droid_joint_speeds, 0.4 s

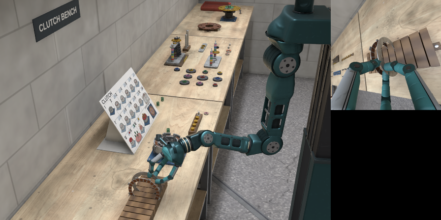R joints -16 -4 111 31 -27 148, 522 177 973, 60 32 -73, -62 -38 -68, 13, tips 0 -20 153, 3 2 146, -18 10 153. Torso joints 760. Base. Camera 304 1362 1905, 13 -87 -47, -99 -13 -2

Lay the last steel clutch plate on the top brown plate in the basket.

[0.07, 0.02, 0.41, -0.27, -0.59, -0.04, 0.90, 0.000, 0.000, 0.000, 0.000, 0.000, 0.000, 0.000, 0.000, 0.000, 0.000, 0.000, 0.000, 0.000]
